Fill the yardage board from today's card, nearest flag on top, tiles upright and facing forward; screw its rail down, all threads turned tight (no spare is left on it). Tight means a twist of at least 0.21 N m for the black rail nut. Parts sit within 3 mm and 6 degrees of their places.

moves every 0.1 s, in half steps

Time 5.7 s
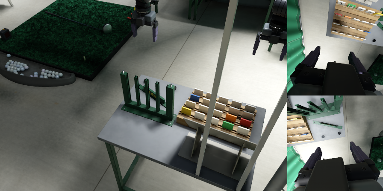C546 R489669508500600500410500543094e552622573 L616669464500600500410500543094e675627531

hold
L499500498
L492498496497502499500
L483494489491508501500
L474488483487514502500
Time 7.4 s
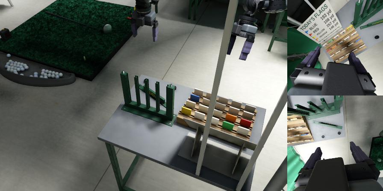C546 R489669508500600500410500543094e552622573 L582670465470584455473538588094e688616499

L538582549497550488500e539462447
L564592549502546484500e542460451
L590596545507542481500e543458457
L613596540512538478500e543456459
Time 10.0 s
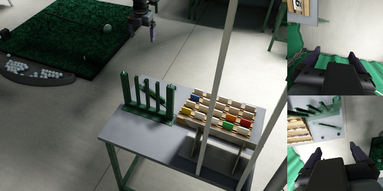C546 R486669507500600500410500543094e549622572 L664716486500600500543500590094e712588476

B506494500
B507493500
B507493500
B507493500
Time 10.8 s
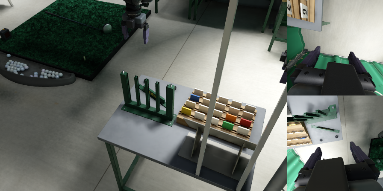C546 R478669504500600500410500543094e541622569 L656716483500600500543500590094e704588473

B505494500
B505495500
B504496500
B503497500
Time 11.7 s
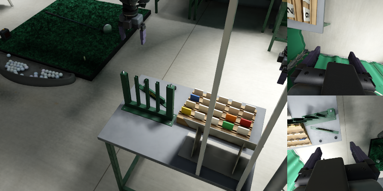C546 R475669503500600500410500543094e538622568 L653716482500600500543500590094e701588472

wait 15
B500498500
B500491500
B500480500
B500468500
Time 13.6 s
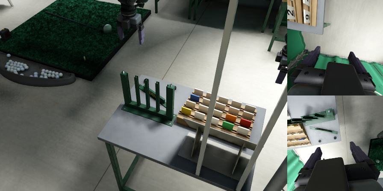C546 R472669505500600500410500543094e534622570 L650716484500600500543500590094e697588474

B500457500
B500449500
B500443500
B500439500
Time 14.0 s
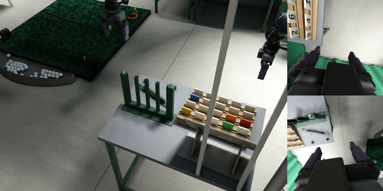C546 R452669514500600500410500543094e515622579 L630716493500600500543500590094e678588483

B500436500
B500435500
B500436500
B500440500
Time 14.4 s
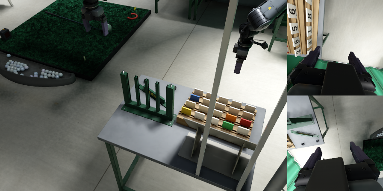C546 R426669526500600500410500543094e489622591 L604716505500600500543500590094e652588495

B500446499
B500453499
B500462500
B500472501
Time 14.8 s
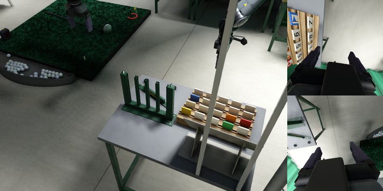C546 R406669536500600500410500543094e470622600 L584716515500600500543500590094e633588504

B500483500
B501494500
B507500500
B517501500
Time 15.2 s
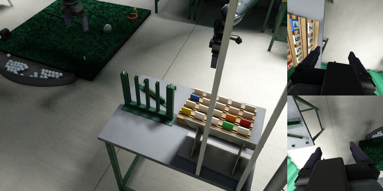C546 R403669537500600500410500543094e466622601 L581716516500600500543500590094e628588505

B528500500
B539499500
B548499500
B555500500
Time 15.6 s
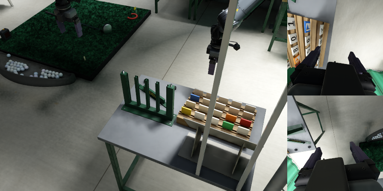C546 R396669522500600500410500543094e459622587 L574716501500600500543500590094e622588490

B560500500
B564500500
B565500500
B564500500
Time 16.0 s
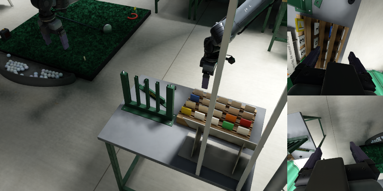C546 R384669497500600500410500543094e447622562 L562716476500600500543500590094e610588465

B561500500
B557500500
B550500500
B542500500
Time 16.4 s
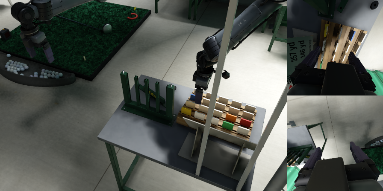C546 R373669474500600500410500543094e436622539 L551716452500600500543500590094e599588442

B532500500
B521500500
B510500500
hold
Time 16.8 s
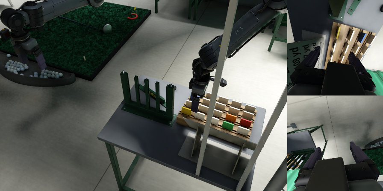C546 R368669464500600500410500543094e432622529 L546716443500600500543500590094e594588433

hold
hold
hold
L491506504500502500460
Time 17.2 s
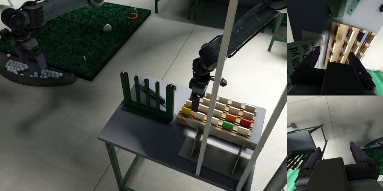C546 R369669465500600500410500543094e432622530 L547716444500600500543500590094e595588433

L478516510500502500460
L460528519500504500460
L450534526500506500500
L457530522
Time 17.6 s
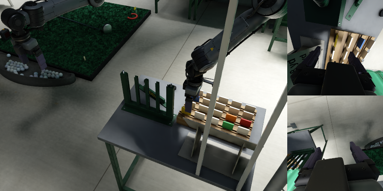C546 R369669465500600500410500543094e432622530 L539722448500600500546500589086e587594435

L473520513500502500460
L489510505500502500461
L497504502
hold
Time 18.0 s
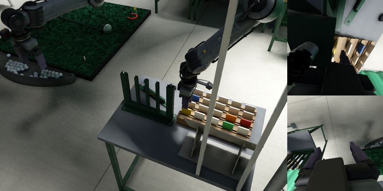C546 R369669465500600500410500543094e432622530 L535724449500600500547500588032e583597436

hold
hold
hold
L500510500
L500524500
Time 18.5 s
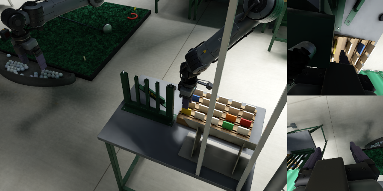C546 R369669465500600500410500543094e432622529 L536725449500600500547500588032e583597436

L500536500
L500540500500500500468
L500534500
L498526501e481512508
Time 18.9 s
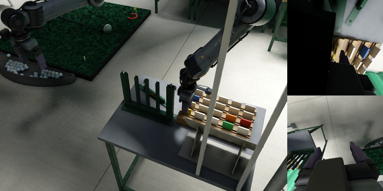C546 R369669465500600500410500543094e432622530 L535733450500600500547500588032e579602439

L502514499
L499504498
hold
hold
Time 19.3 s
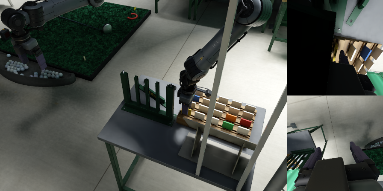C546 R369669465500600500410500543094e432622530 L536735449500600500547500588023e577602440

hold
hold
hold
L500482500
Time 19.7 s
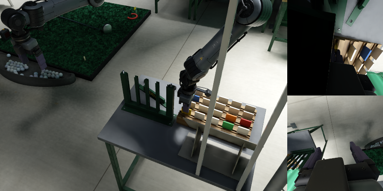C546 R369669465500600500410500543094e432622529 L535735449500600500547500588005e577602440

L502460499
L505434497
L508412494500498500500
L506400494e547442469
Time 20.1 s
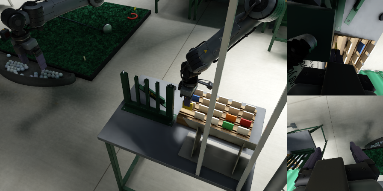C546 R369669465500600500410500543094e432622529 L536721449500600500546500589005e586595435

L502396496e539442472
L496394498500498500500e535444477
L493396500
L482398502502498499500
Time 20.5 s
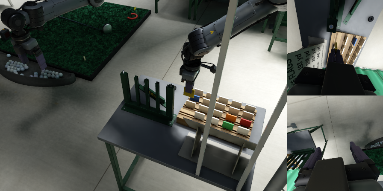C546 R369669465500600500410500543094e432622529 L536698448499600499545501589005e594582430

L471400507
L455406511
L439420517499498498500e442482471
L421448522e412498472
